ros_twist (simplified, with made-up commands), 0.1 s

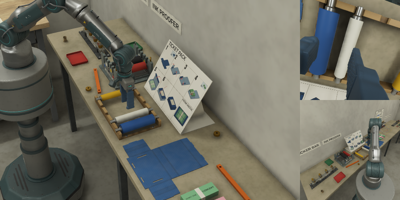R 396 -528 147, 0 4 -100, 2 100 4, 48. Base. Camera -192 -1928 1324, 36 70 -61, 89 -46 -1

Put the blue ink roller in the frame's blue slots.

twist: {linear: {x: -0.040, y: -0.076, z: -0.004}, angular: {x: 0.00, y: 0.00, z: 0.00}}
gripper: {position: 0.048}
cmd_vel: {linear: {x: 0.000, y: 0.000}, angular: {z: 0.00}}
